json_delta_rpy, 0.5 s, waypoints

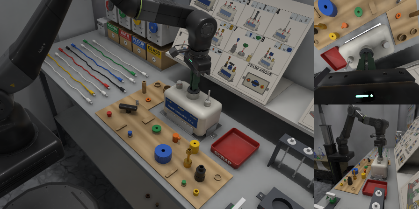R 610 -333 951, 0 0 -100, 45 90 0, 7. Base. Camera -50 -762 1510, 56 52 -65, 69 -73 1

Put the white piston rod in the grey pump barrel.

{"arm": {"position": {"x": 0.3, "y": -0.2, "z": -1.1}, "grip": 0.20}}
